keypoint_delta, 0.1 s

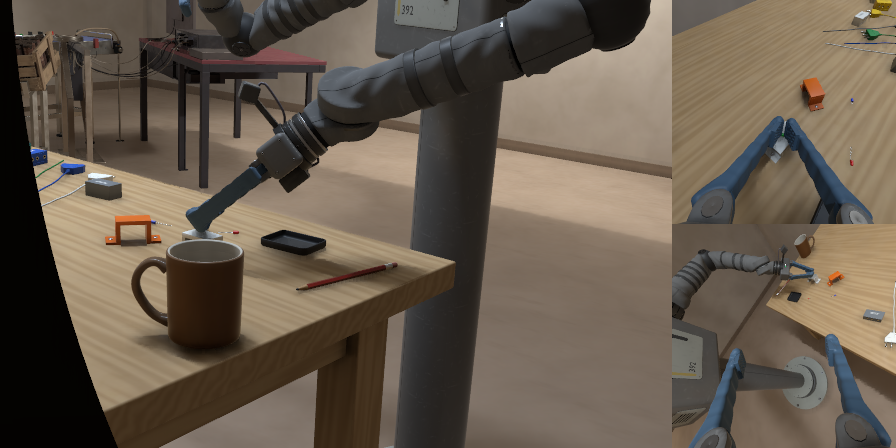R -207 30 1593, 42 60 -68, -89 43 -18, 124. L -165 313 1098, -76 65 -5, 6 15 99, 3. Camera 1169, 1 27 96, 100 -5 0

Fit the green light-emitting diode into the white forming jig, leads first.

L500500500501503515499498485
